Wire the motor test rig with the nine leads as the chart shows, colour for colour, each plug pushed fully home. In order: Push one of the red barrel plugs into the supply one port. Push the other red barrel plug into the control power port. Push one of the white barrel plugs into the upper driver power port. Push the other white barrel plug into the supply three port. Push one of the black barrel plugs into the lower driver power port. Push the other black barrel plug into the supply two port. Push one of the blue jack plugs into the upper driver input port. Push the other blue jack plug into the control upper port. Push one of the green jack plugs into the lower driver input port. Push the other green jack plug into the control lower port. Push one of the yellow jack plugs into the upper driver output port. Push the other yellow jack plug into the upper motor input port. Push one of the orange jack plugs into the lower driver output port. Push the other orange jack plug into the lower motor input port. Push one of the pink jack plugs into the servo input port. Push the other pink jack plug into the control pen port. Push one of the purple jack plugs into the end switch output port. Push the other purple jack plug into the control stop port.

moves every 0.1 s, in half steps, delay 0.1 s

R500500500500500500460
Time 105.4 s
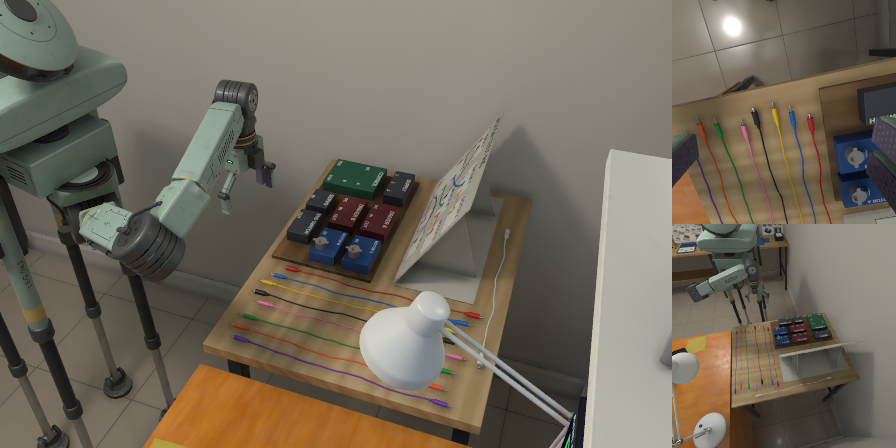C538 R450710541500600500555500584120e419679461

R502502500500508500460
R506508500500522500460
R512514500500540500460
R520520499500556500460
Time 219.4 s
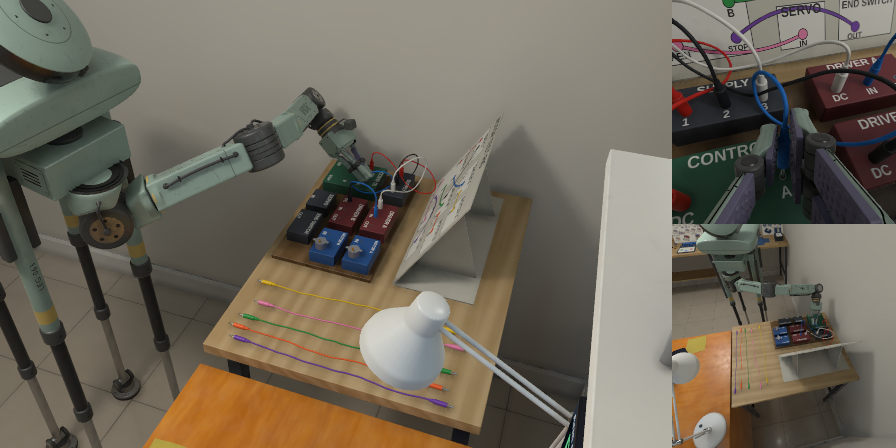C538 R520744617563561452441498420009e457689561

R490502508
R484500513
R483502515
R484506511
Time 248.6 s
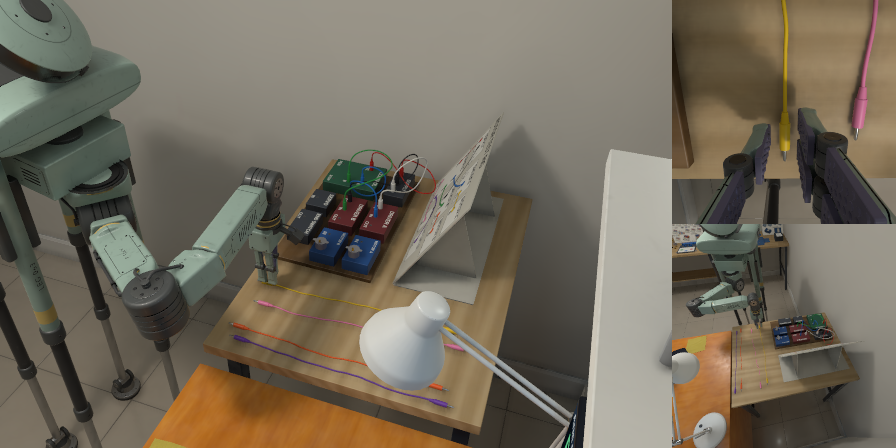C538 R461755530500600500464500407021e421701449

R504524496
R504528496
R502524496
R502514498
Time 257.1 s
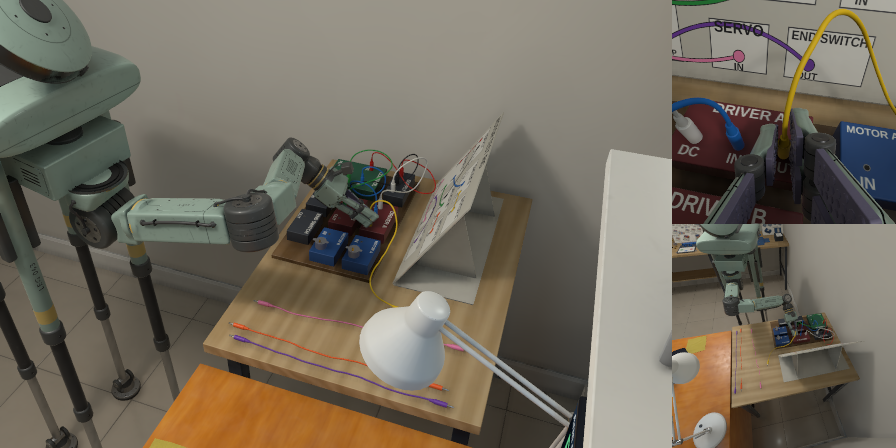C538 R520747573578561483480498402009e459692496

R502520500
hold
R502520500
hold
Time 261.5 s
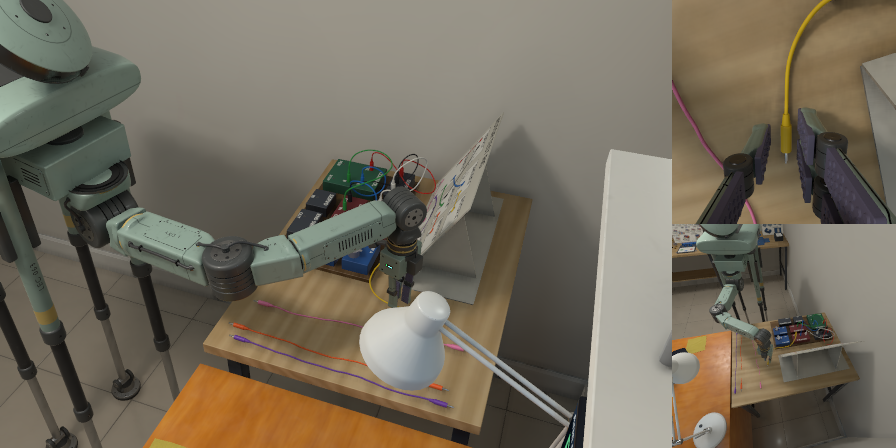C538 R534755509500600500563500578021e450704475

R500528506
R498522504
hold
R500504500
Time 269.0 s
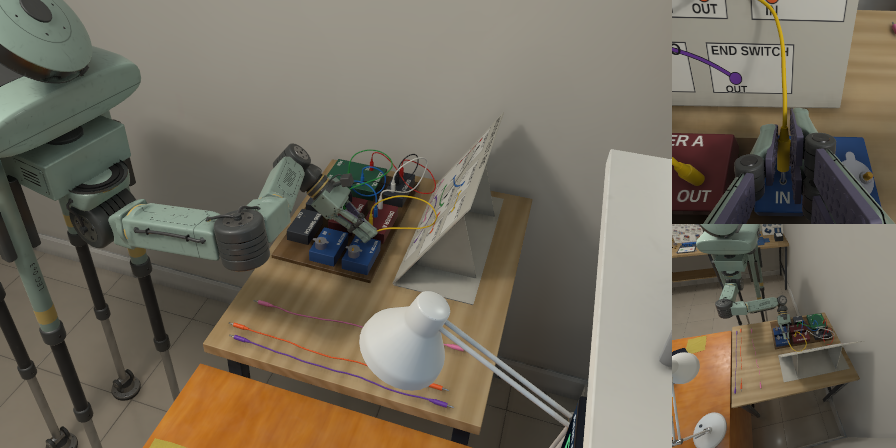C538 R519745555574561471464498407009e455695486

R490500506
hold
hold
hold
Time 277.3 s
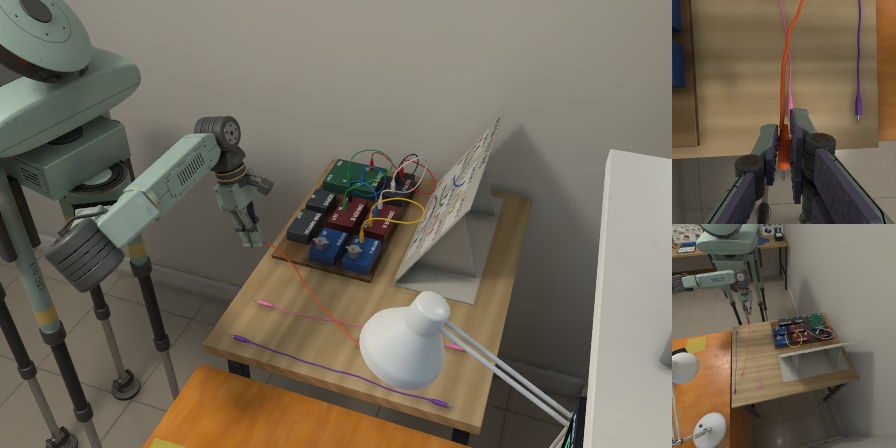C538 R457718521525596486460497409009e401670450

R556450608489500476500e620464594
R558464610489502476500e618476606
R562482608491502476500e608490608
R566496608491500476500e592492615
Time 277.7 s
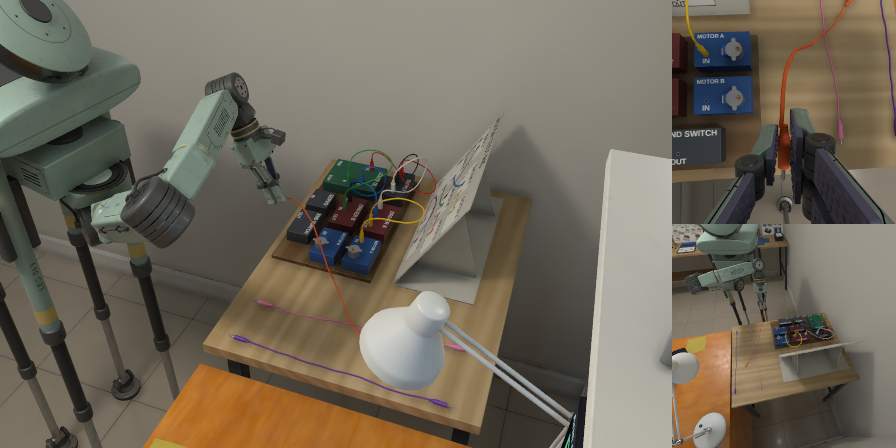C538 R469707544540589478458497409009e428664469

R568504610489500476500e582500619
R568516610489500474500e575510621
R570530605491500474500e558510618
R573552585489500472500e544512602
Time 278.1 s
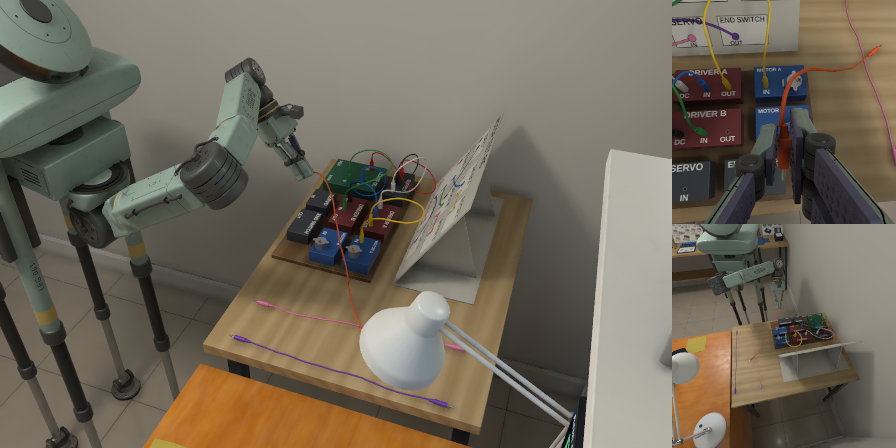C538 R483708568554579471456496410009e446663496

R570572559489500472500
R559586526493498478500
R550590502495498484500
R536580491498498490500
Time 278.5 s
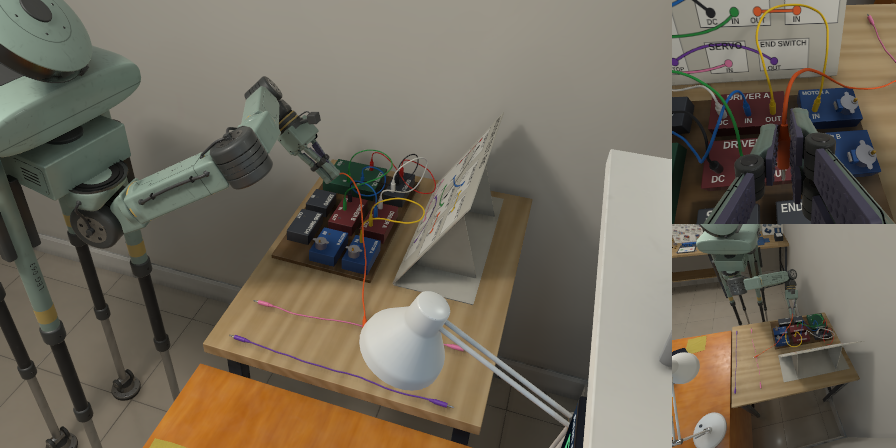C538 R498722581567565464455497411009e455668514

R528570487
R522562487
R516552489
R510530496
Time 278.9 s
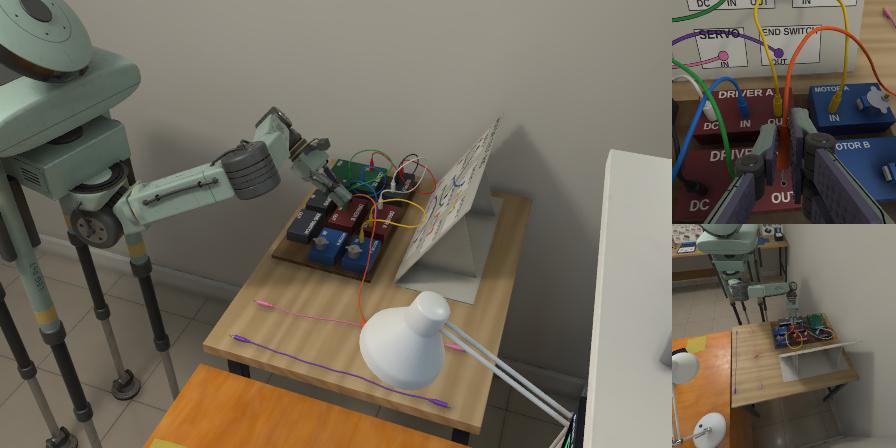C538 R505738579570562464455498411009e458675515

hold
R500500500
hold
hold
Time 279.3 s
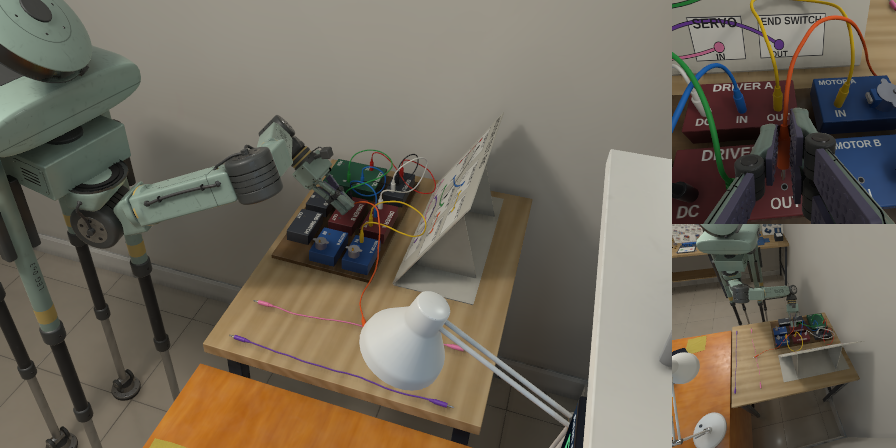C538 R506742579570562464455498411009e459677514

hold
hold
R500502498
R498510498
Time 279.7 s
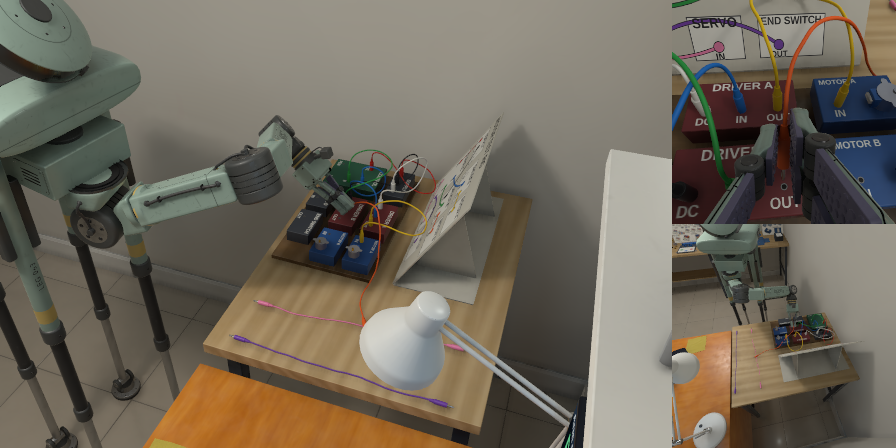C538 R506742579570562464455498411009e459677514

R496518498
R496516500
R498512500
R498508500
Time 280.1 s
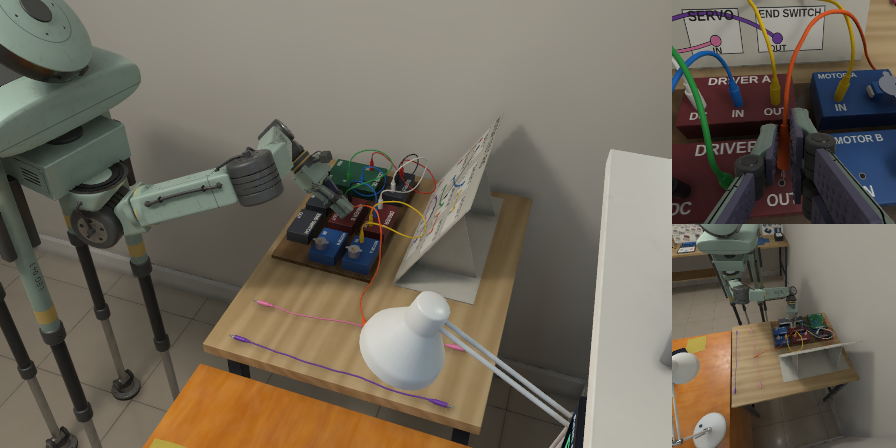C538 R505744578570562464455498411009e460679514

R498510500
R496508502
R492506504
R490498504
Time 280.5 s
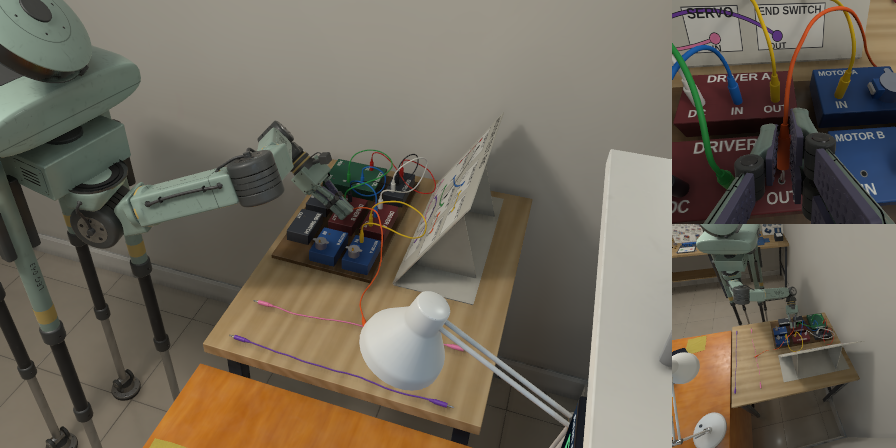C538 R505745579570562464455498411009e460679515

R488496506
hold
hold
hold
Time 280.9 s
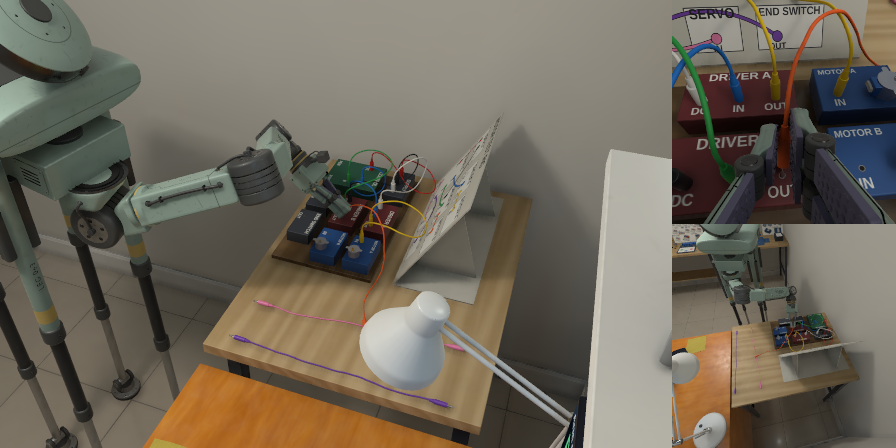C538 R504745579570561464455498411009e460679515

hold
hold
hold
hold
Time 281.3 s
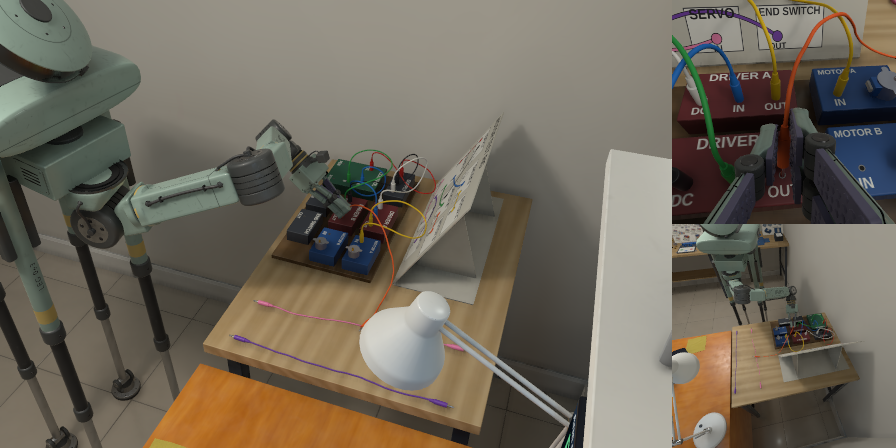C538 R504744579570561464455498411009e460679515

hold
R488502506
R482500509
R478500511
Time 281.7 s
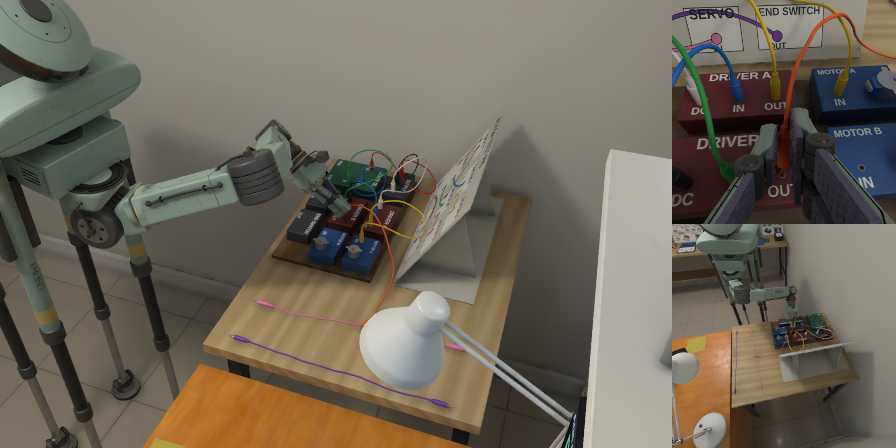C538 R504744579570561463455499411009e460679516

R480504509
R488510504
R496514502
R500514500
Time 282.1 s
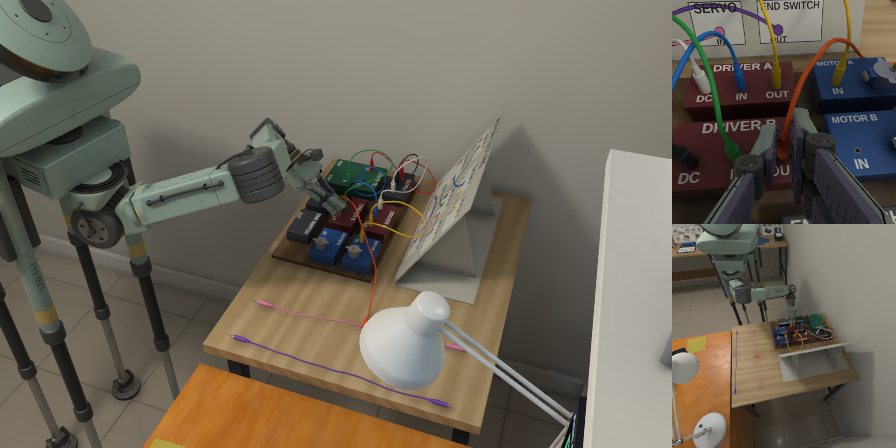C538 R500745581570561464455499411009e460679517

R500514500
R500518500
R500522498
hold
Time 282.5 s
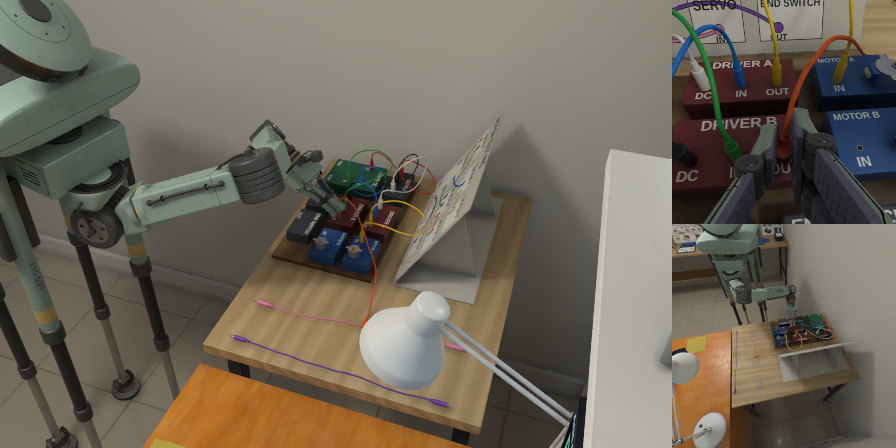C538 R500746581571561464455499411009e461680518

hold
hold
R500510498
R500506498500500504514
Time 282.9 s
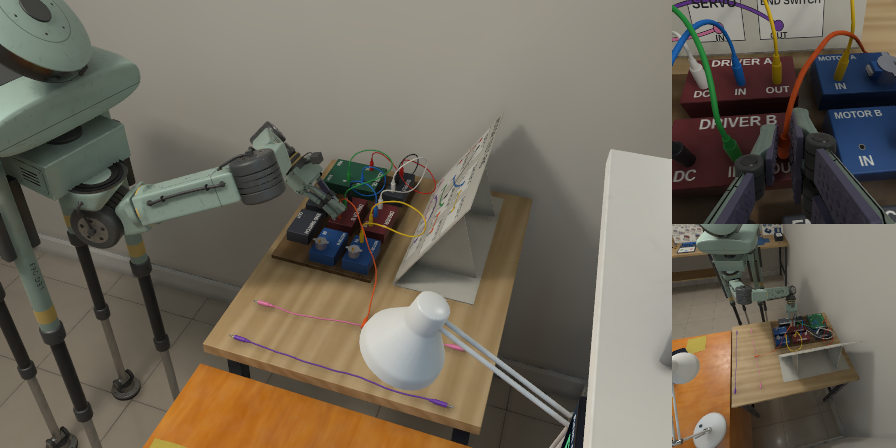C538 R500747581571561464455499411009e461680518

R500506498500500502512
hold
hold
hold
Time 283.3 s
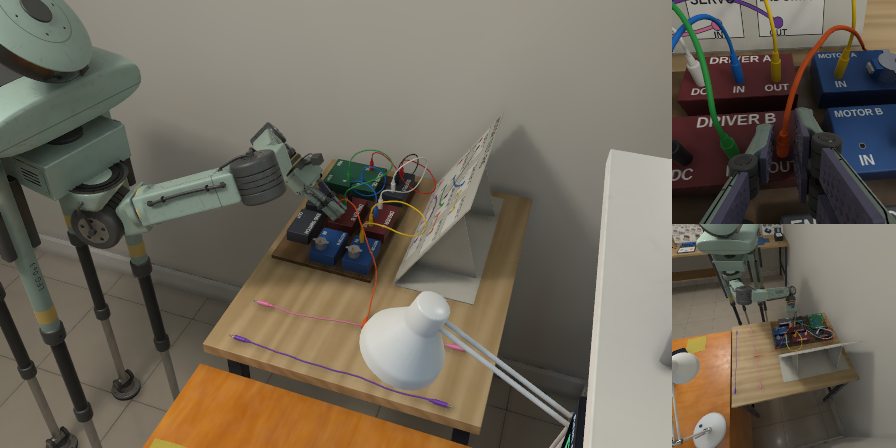C538 R500747581570561464455499410019e461681517

R500500500
hold
hold
R482484511
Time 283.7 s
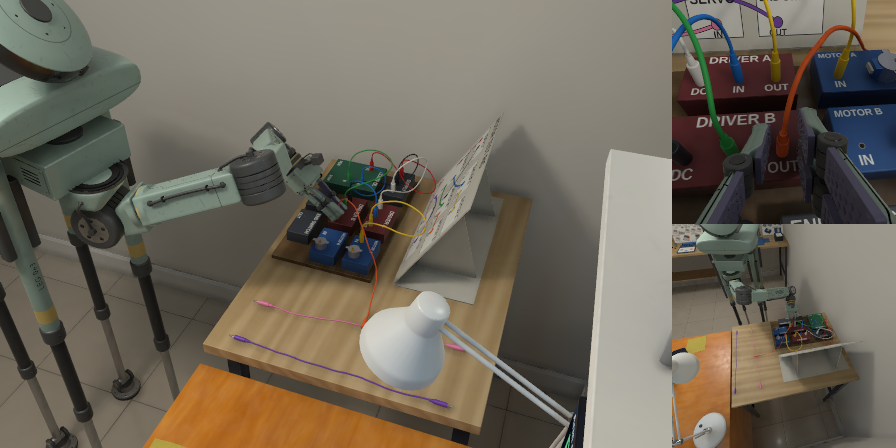C538 R500747581570561464455498411021e461680517

R463464519500500504500
R451444524500496512500
R445430522503494522500
R437418520507492536500
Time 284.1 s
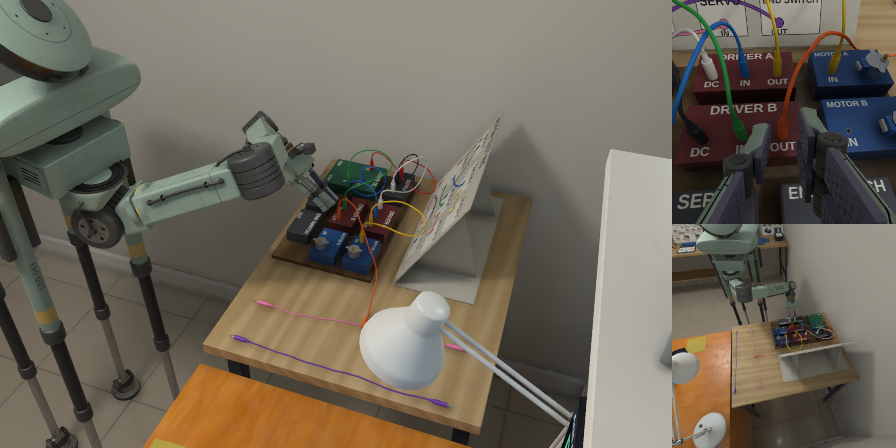C538 R493740584568564465457497410021e460677519

R431410521510486548500
R432400511510478556500
R442402494508468558500
R476420455504456554500e493522430
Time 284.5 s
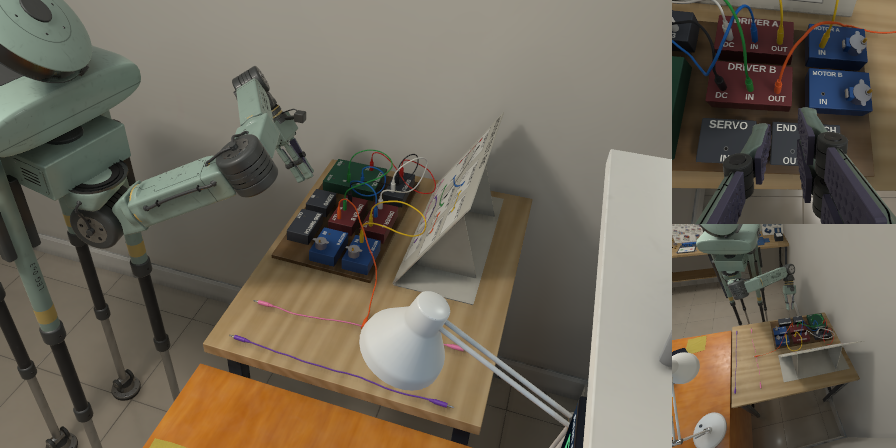C538 R478720588546585477470491405021e456671512

R513444413502448548500e485526407
R540474390499450536500e470516397
R552492384497454522500e460508399
R556508392497458514500e463512417
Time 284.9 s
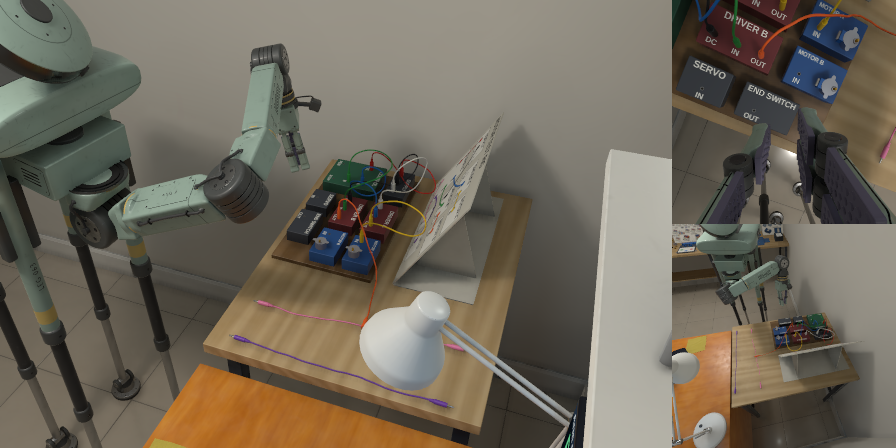C538 R479707572520597490509488401021e452674493

R562514396496460512500e461508429
R566514393496458510500e462506439
R564512392496458508500
R562518392496458508500e470512455
